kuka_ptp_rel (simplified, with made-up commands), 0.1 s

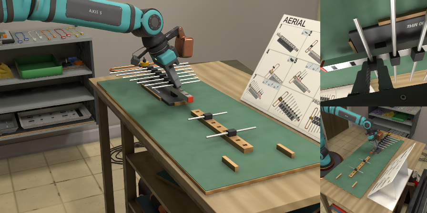R joints -12 3 102 -9 50 19, 764 123 78, 43 -3 -90, 5 100 -1, 14. Base. Camera 145 -1099 502, 39 85 -35, 91 -42 -3

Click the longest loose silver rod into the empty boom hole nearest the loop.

PTP_REL {A1 0.06, A2 0.08, A3 0.35, A4 0.13, A5 -0.46, A6 -0.01}
GRIP(0.1)
